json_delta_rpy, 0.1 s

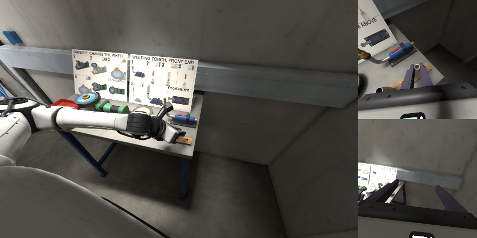R 405 -245 467, 88 37 -29, 37 -93 -9, 128. L 498 188 63, 66 -22 -72, -32 -95 0, 18. Base. Head 25 43. Camera 145 35 510, 66 31 -69, 42 -91 0

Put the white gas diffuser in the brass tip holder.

{"left": {"position": {"x": 0.2, "y": 0.4, "z": 25.0}, "grip": 0.00}}
